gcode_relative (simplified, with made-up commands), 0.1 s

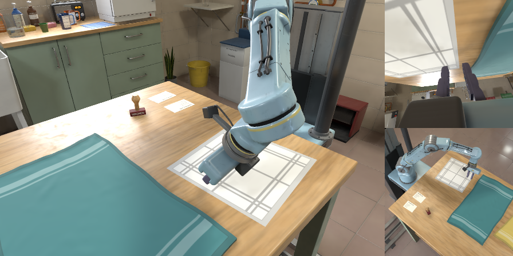R 570 221 49, 6 -49 -87, 99 12 0, 24. Base. Camera 896 511 415, -57 -64 -52, -74 68 -2

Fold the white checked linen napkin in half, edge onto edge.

G91 G1 X-0.3 Y-0.4 Z-7.0
